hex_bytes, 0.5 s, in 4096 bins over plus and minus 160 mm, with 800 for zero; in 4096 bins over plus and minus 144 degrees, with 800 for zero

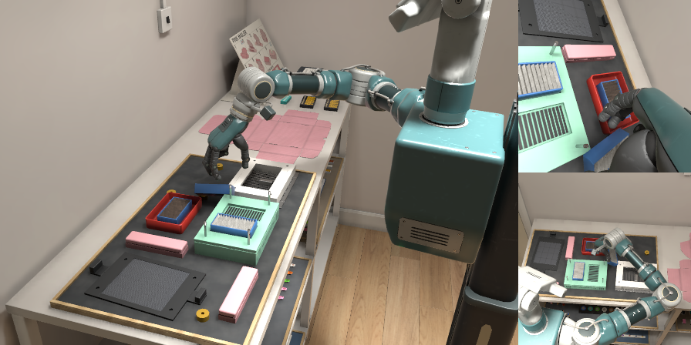R -61 593 1110, 14 98 11, -90 18 -40, 62, tips 15 9 125, 24 86 126, 6 86 126, -10 40 66, -21 39 60. Base. Camera 743, 1 48 88, 100 -2 0

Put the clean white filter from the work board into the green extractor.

673854841894888A294FC800800800800800800800800800800800800800800800800800800
